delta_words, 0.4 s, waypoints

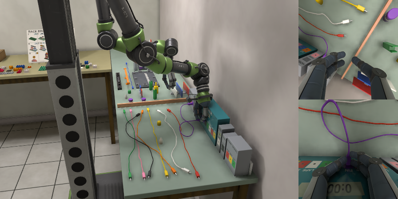R 246 670 1141, -4 100 4, -29 -5 96, 5, tips 0 -11 144, 12 11 147, -12 11 147. L 107 606 1405, 12 97 -21, -48 24 85, 15, tips 0 17 146, 12 -15 147, -12 -15 147. Base. Camera 1508, -1 44 90, 100 2 0

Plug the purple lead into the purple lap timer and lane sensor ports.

R up 2 away 2 tipaway 1 cw 1 close 5t500513494i500487494m500487494 L right 2 down 1 tipaway 0 open 1t500500500i500500500m500500501 B501500500
